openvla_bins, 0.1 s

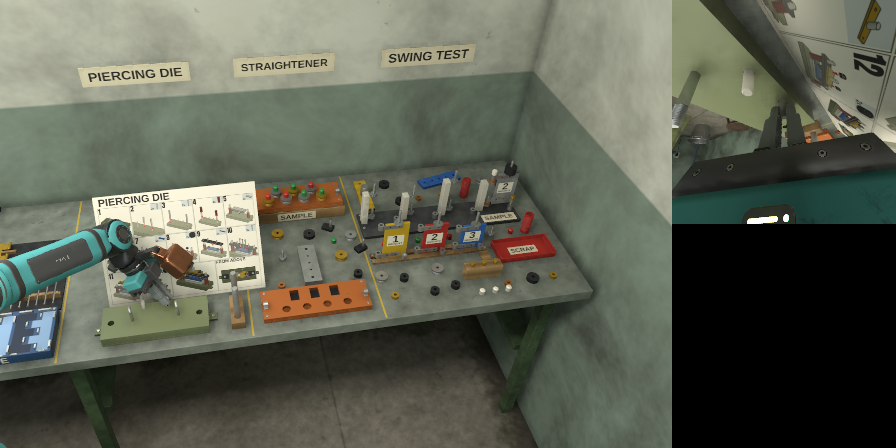R -449 196 1629, 47 71 53, 15 -65 74, 9. Base. Camera 1300, 3 -74 -67

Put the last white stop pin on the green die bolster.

128 128 128 128 128 128 45 128 128 128
